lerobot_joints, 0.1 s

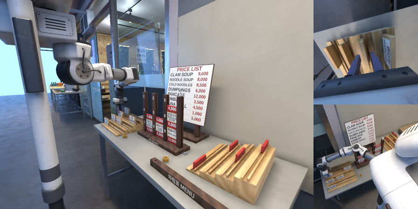R joints -20 89 -104 65 -85 76 -5, 634 507 100, 1 1 -100, 100 0 1, 31. Torso joints 656. Base. Camera 131 -670 391, 60 78 -18, 79 -61 -1
{"j1.pos": -20.3, "j2.pos": 88.9, "j3.pos": -103.8, "j4.pos": 64.9, "j5.pos": -85.4, "j6.pos": 76.3, "j7.pos": -5.0, "grip.pos": 28, "t1.pos": 656.2, "forward.pos": 0.0, "left.pos": 0.0, "turn_left.pos": 0.0}

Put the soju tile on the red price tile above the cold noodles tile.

{"j1.pos": -20.4, "j2.pos": 88.6, "j3.pos": -103.9, "j4.pos": 64.7, "j5.pos": -85.6, "j6.pos": 76.0, "j7.pos": -5.0, "grip.pos": 28, "t1.pos": 656.3, "forward.pos": 0.0, "left.pos": -0.1, "turn_left.pos": 0.0}
